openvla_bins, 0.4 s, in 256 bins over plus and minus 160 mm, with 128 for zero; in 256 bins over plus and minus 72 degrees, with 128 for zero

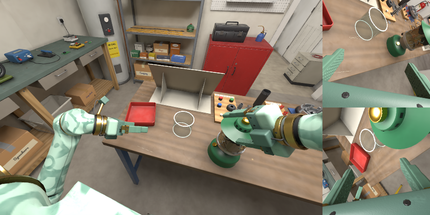R 224 63 381, -32 12 94, 47 88 5, 82. L -95 76 491, 80 14 58, 58 3 -81, 110. Base. Head 21 45. Camera 1451, 0 -71 -70

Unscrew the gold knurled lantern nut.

147 100 134 101 154 192 169 198 122 105 108 129 145 255 128 128 128 128 128
